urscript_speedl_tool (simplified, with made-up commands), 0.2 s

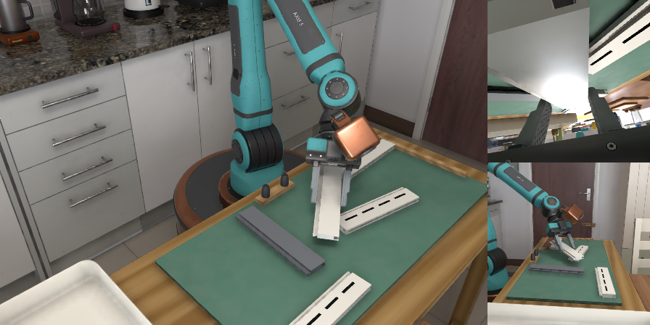R 169 565 723, -14 71 -69, 98 0 -20, 48. Camera 1377, 0 55 84, 100 1 0

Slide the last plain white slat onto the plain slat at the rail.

speedl(in_tool([0.039, -0.022, -0.042, 0.48, -0.09, 0.48]), a=5)
rq_move(158)
